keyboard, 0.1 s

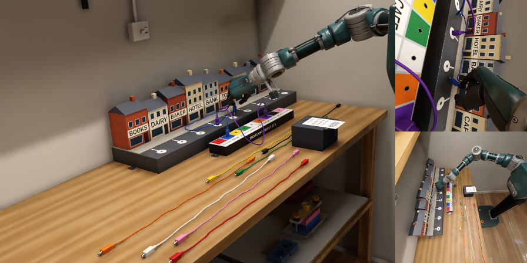R 113 461 1669, -12 71 69, -98 2 -19, 6, tips 15 32 123, 16 63 124, 6 43 74, -10 40 65, -21 39 59. Base. Camera 550, -3 32 95, 100 8 0

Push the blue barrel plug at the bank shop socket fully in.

> d2 r4 s1 x5
